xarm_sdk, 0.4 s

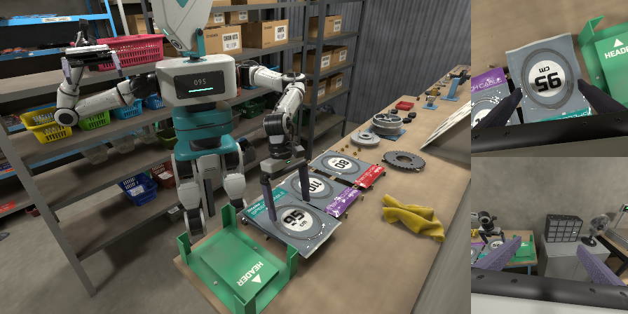R 336 -328 470, 93 22 -29, 23 -97 0, 128. L 660 170 83, 24 9 -97, 33 -94 0, 128. Base. Camera 1199 -107 610, -85 19 -50, 25 97 -7
right.set_servo_cartesian([336.2, -328.4, 470.4, 179.6, -73.1, 13.5])
right.set_gripper_position(850)
left.set_servo_cartesian([659.8, 170.0, 83.4, -179.9, -14.8, 19.3])
left.set_gripper_position(850)
base.move(0.0, 0.0, 0.0)

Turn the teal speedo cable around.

right.set_servo_cartesian([335.9, -328.0, 470.7, 179.5, -73.1, 13.7])
left.set_servo_cartesian([660.4, 169.8, 60.6, -180.3, -15.0, 19.2])
base.move(0.1, 0.0, 0.0)
